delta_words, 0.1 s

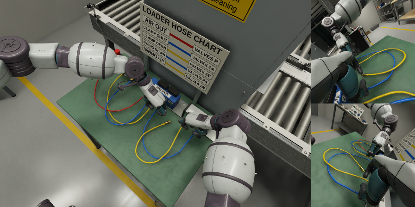R 209 794 322, 0 100 1, -78 0 63, 9, tips 24 38 133, 26 79 135, 9 55 93. L 47 802 428, 11 99 -5, -78 12 61, 9, tips 24 -37 134, 26 -79 135, 9 -54 93. Base. Camera 1746, 5 86 51, 100 -6 0

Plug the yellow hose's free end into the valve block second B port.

R left 28 away 24 tipaway 0 open 1t500500500i500500500m500500500 L left 34 up 7 away 43 tipnear 3 ccw 2 tipright 5 open 1t500500500i500500500m500500500 B500500500
